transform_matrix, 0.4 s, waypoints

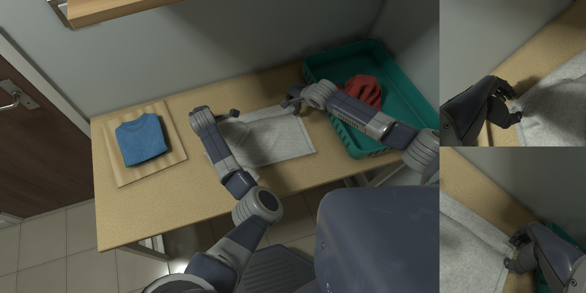R 640 -234 831, 0 0 -100, 100 -1 0, 35, tips 15 22 124, 21 72 126, 4 72 126, -12 73 121, -27 75 109. L 657 94 831, 0 0 -100, -100 0 0, 36, tips 15 -21 124, 21 -72 125, 4 -72 125, -13 -73 121, -28 -75 110. Base. Camera 111 115 1687, 46 -4 -88, -26 -96 -9
right matrix: 0.006 1.000 0.000 0.640 1.000 -0.006 0.002 -0.234 0.002 0.000 -1.000 0.831; gripper: 0.035; thumb: 0.015 0.022 0.124; index: 0.021 0.072 0.126; middle: 0.004 0.072 0.126; ring: -0.012 0.073 0.121; little: -0.027 0.075 0.109
left matrix: -0.003 -1.000 0.004 0.657 -1.000 0.003 0.002 0.094 -0.002 -0.004 -1.000 0.831; gripper: 0.036; thumb: 0.015 -0.021 0.124; index: 0.021 -0.072 0.125; middle: 0.004 -0.072 0.125; ring: -0.013 -0.073 0.121; little: -0.028 -0.075 0.110
base: 0.000 0.000 0.000

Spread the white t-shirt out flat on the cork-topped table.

right matrix: 0.009 1.000 -0.002 0.634 1.000 -0.009 0.002 -0.233 0.002 -0.002 -1.000 0.863; gripper: 0.045; thumb: 0.015 0.016 0.124; index: 0.021 0.078 0.126; middle: 0.004 0.078 0.126; ring: -0.012 0.079 0.121; little: -0.027 0.081 0.109
left matrix: -0.004 -1.000 0.004 0.651 -1.000 0.004 0.002 0.093 -0.002 -0.004 -1.000 0.863; gripper: 0.046; thumb: 0.015 -0.016 0.124; index: 0.021 -0.078 0.125; middle: 0.004 -0.078 0.125; ring: -0.013 -0.079 0.121; little: -0.028 -0.081 0.110
